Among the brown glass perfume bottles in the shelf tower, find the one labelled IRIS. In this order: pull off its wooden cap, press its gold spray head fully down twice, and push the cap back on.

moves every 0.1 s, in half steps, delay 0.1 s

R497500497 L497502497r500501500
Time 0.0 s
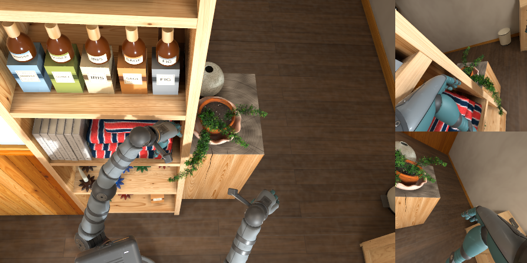C564 R579817336500600500569500572096t515488623i521606624m504606625r487607622l472604602e541810270 L496791383500600500431500428096t515512623i521394624m504394625r487393622l472396602e444792340

R490504499502500504500t500501500r500496500l500497502 L497502489t500494501i500506501m500506500r500506500l500504502
R476512502502500510500t500513503i500494502m500496500 L498502476t500489501i500511501m500512500r500512500l500509504
R456522506503500517500t500502501i500498501m500497500r500498500l500499501 L497500456t500489501i500512501m500512500r500512500
R438530511505500527500t500510502i500496501r500499500l500499500 L498500438t500488500i500512500m500512500r500512500
R427534511507500534500t500497499i500499500m500498500 L493494431504502501500t500491500i500507500r500506500l501505503
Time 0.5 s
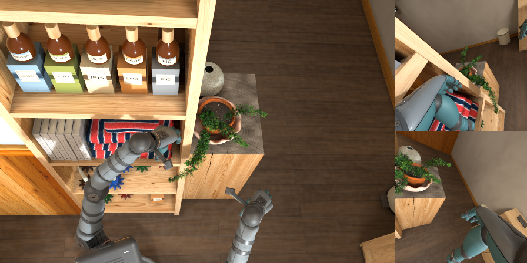C564 R572821337490599502569506572093t515494625i521602626m504603625r488603622l472602604e543812269 L496792376500600500431500428080t515501624i521406626m504405625r488405622l472404606e438791339

R423534513507500537500i500501500 L486488435512504505500t500487500i500505500m500503500r500505500l501506503
R423530513507500537500t500495499 L479482455517508508500t500498500i500501500m500502500l501508503
R423524516507500537500i500504499 L472476483522510509500t500497500i500501500r500505500e491496492
R423520516507500537500 L469474501524510512500t501483499i500510500m500507500e496500502
R423516516507500537500 L469474510524510512500t500499500i500502500m500503500r500502500e493500499
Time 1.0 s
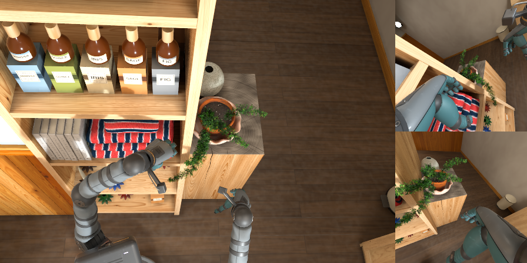C564 R550829342457590509564524573095t515492624i521601626m504602625r488603622l473598606e549820267 L491787365494599515426506433064t515491624i521413626m504412625r488413622l473413610e429787334

R426512515507500537500 L468474508526512510500t500494500i500504500m500503500r500501500e488498495
R427508514507500537500 L468474505526512510500t499509500i500497500e484498491
R428504513507500537500 L469474504524512512500i500499500e486498495
R431502512507500537500 L468474505524510512500e486500503
R433500514508500535500 L469476507527510512500e482502505
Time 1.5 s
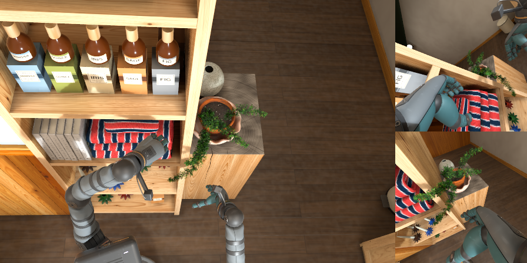C564 R526831347426566514551541576095t515492624i521602626m504602625r488603622l473598606e553829267 L481778369486590542418513445059t515490624i521416626m504416625r488415622l473413610e424787332

R435496514508500535500 L469476507527510512500e479502502
R440490512507500537500 L468474505526512510500e480504506
R441488511507500537500 L468474505526512510500e481508512
R444486511507500537500 L468476505524510512500e482508516
R447486510506500535500 L468476505524510512500e481508518
